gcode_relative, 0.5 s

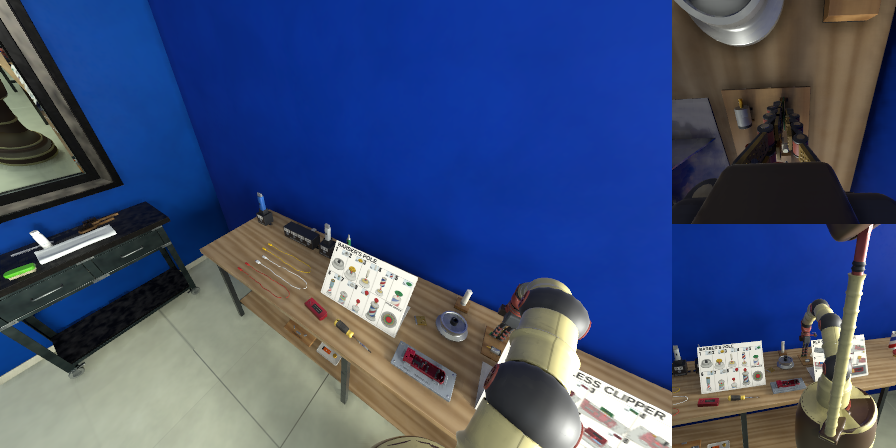R 464 -605 41, -1 1 -100, 71 -71 -1, 4. Base. Camera 64 169 1014, 80 -13 -59, -16 -99 0

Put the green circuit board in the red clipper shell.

G91 G1 X11.3 Y11.4 Z77.9 A0.1 B0.1 C0.0 S0.1
